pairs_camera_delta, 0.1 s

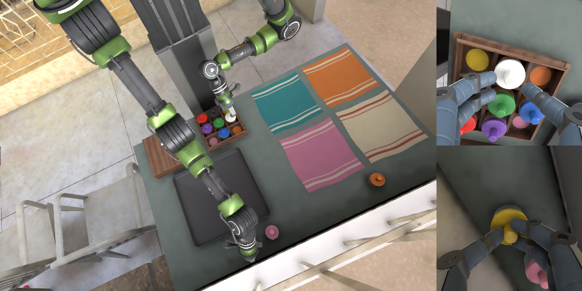R 124 379 952, 21 37 90, -7 -92 39, 5, tips 0 -13 145, 12 10 147, -12 9 147. L 48 -156 1147, 21 38 90, 53 73 -43, 30, tips 0 24 146, 12 -23 147, -12 -23 147. Base. Camera 1081, -20 -38 -90

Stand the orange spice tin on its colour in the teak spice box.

R: position x=+0 y=+0 z=+0 grip=-5 thumb thumb_x=+0 thumb_y=+9 thumb_z=-4 index index_x=+0 index_y=-7 index_z=-3 middle middle_x=+0 middle_y=-7 middle_z=-3 | L: position x=+8 y=+3 z=-28 rotation rx=-0.4 ry=-0.9 rz=-2.1 grip=+1 thumb thumb_x=+0 thumb_y=+0 thumb_z=+0 index index_x=+0 index_y=+0 index_z=+0 middle middle_x=+0 middle_y=+0 middle_z=+0 | base forward=+0 left=+0 turn_left=+0.0
